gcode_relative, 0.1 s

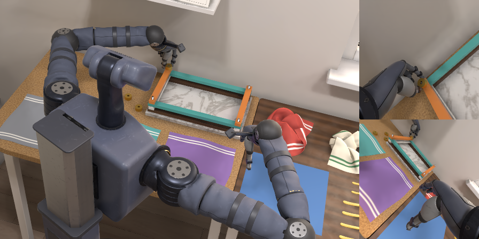R 405 -244 932, 0 0 -100, 74 67 0, 96, tips 15 -12 123, 21 106 124, 4 106 125, -13 107 122, -28 104 102. L 636 274 868, 1 0 -100, -97 -23 -1, 2, tips 3 -36 124, 25 -62 126, 7 -44 70, -10 -40 63, -21 -40 57. Base. Camera -675 -733 2144, 59 42 -69, 63 -77 8

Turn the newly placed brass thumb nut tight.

T2 G91 G1 X0.0 Y0.0 Z0.0 A0.0 B0.0 C0.0 S0.0
T2 M100 (thumb) -8.4 15.3 3.0
T2 M100 (index) 6.4 -14.1 5.2
